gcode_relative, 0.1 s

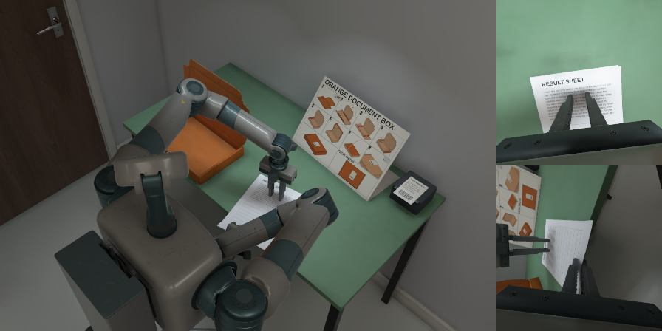R 421 97 808, 74 20 -64, -62 -17 -77, 8. L 623 151 814, 1 0 -100, 26 -97 0, 30. Base. Camera -255 -590 2223, 47 48 -74, 72 -69 1

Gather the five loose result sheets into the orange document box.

T1 G91 G1 X0.0 Y0.0 Z0.0 A0.0 B0.0 C0.0 S0.0
T2 G91 G1 X0.0 Y0.0 Z0.0 A0.0 B0.0 C0.0 S30.2
